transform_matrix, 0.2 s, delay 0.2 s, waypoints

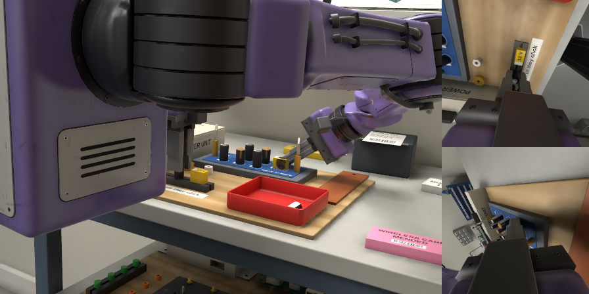R 610 -42 39, -9 78 -62, 7 -62 -78, 0. L 405 66 48, 0 0 -100, -99 -11 0, 16. Base. Camera -258 -519 288, 78 58 -23, 61 -79 5
right matrix: 0.994 0.069 -0.086 0.610 0.110 -0.621 0.776 -0.042 0.000 -0.781 -0.625 0.039; gripper: 0.000
left matrix: 0.108 -0.994 0.004 0.405 -0.994 -0.108 0.004 0.066 -0.003 -0.005 -1.000 0.048; gripper: 0.016
base: 0.000 0.000 0.000

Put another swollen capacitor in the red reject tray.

right matrix: 0.994 0.068 -0.087 0.610 0.110 -0.644 0.757 -0.042 -0.004 -0.762 -0.647 0.025
left matrix: 0.112 -0.994 0.006 0.408 -0.994 -0.112 0.006 0.066 -0.005 -0.006 -1.000 0.069; gripper: 0.000
base: 0.001 0.000 0.000
